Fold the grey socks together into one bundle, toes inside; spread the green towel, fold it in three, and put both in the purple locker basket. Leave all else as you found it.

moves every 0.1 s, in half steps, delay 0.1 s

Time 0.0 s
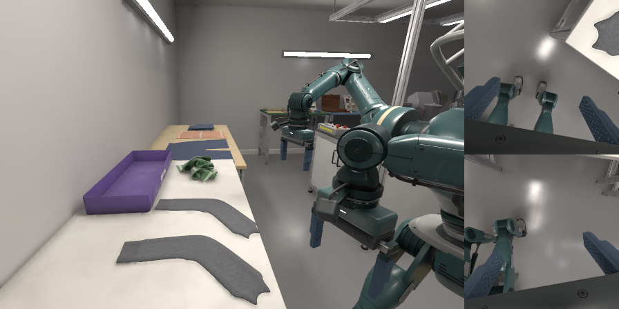C517 R552569439499600499456500590110e609488482 L545576330500600500456500590110e604523282

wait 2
R500502500e496494501 L500502500e500496500
Re491486501 Le499492498
Re487478502 Le499488498
Re484474501 Le499486498
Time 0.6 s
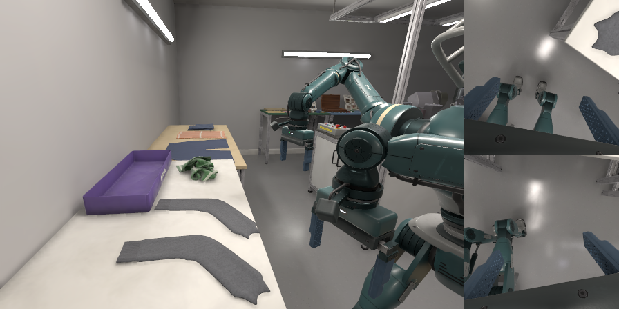C517 R552569439499600500456500590110e607485483 L545576330499600500456500590110e603522282

Re481470501 Le499482498
Re479468502 Le499480498
Re479468502 Le499480498
Re478470500 Le497482499
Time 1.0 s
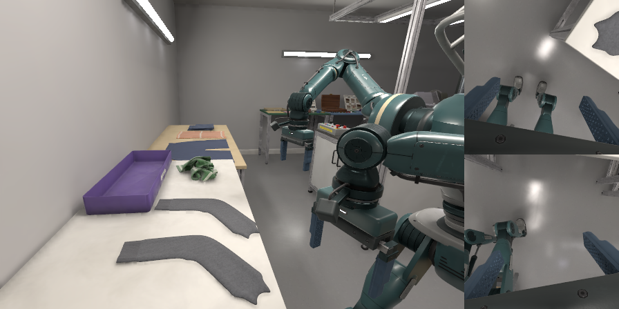C517 R552569439499600499456500590110e603478483 L545576330499600500457500590110e603518281

Re479472502 Le497482499
Re481476501 L500500500e498484501
R500498500e486480500 Le498486501
Re491486501 L500498500e500490500
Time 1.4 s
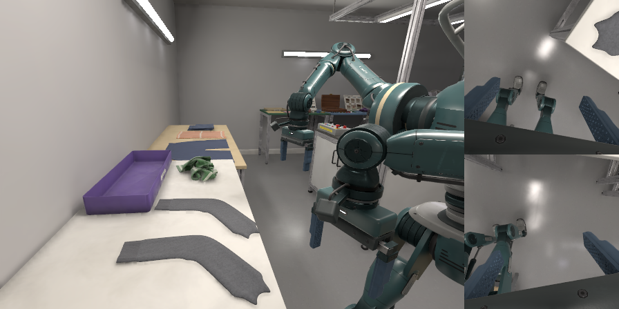C517 R552569439499600499456500590110e599473483 L545576330500600500457500590110e603514281

L500498500
hold
hold
hold
hold
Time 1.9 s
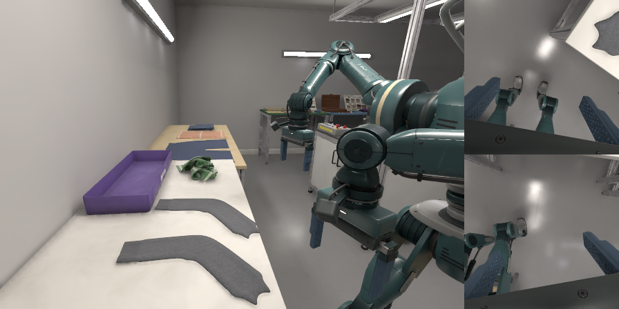C517 R552569439499600499456500590110e598473483 L545576330500600500456500590110e603514281

B503498498
B509493493
B516486487
R497502502 B523480481
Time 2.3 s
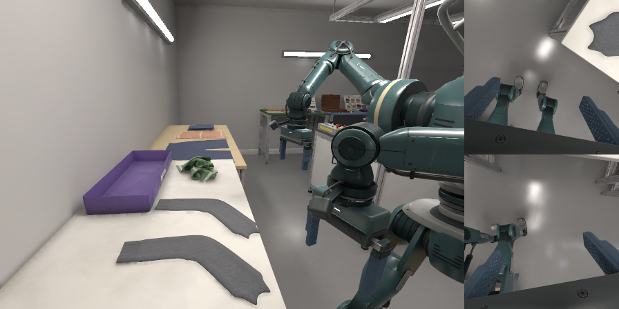C517 R550568441499600500457500590110e597472484 L542576332499600500458499591110e600514282

B528476476
B533472472
B537468469
B541465467
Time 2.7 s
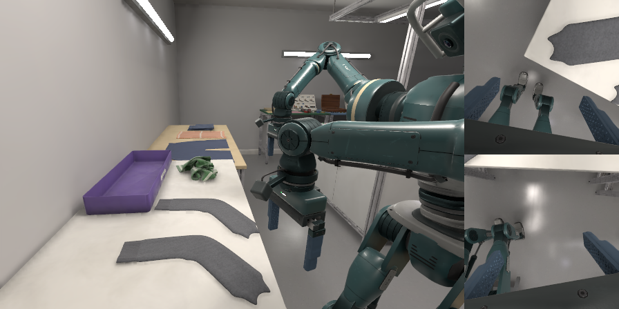C517 R537568456499600500465500594110e588472494 L520576347499600500466499594110e572514293

B543463465
B543462464
B543462464
B542464465
